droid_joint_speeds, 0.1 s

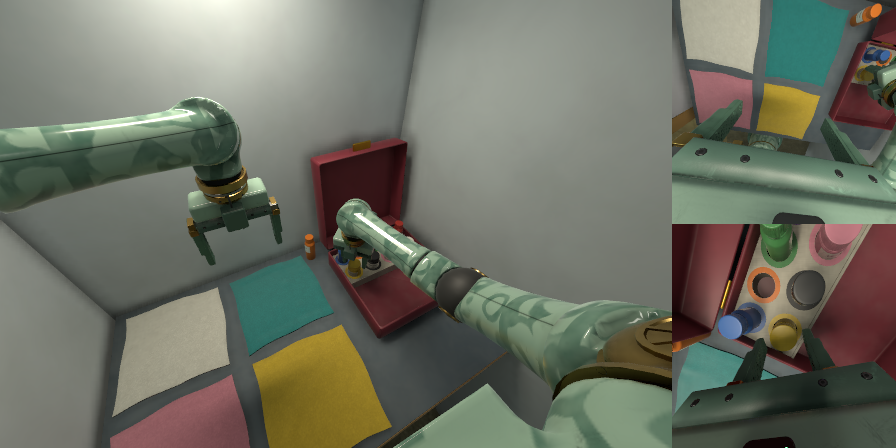R joints 41 21 -30 64 58 -104 96, 548 -309 92, 12 -12 -98, -75 -66 -1, 51. L joints 104 3 -101 75 135 -100 100, 474 -27 355, 0 0 -100, 0 -100 0, 110. Torso joints 449. Camera 110 -36 697, 68 -32 -66, -43 -90 0

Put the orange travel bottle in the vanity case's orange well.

[-0.05, 0.02, 0.03, 0.36, 0.06, -0.33, 0.24, 0.54, 0.00, 0.00, 0.00, 0.00, 0.00, 0.00, 0.00, 0.00, 0.000]
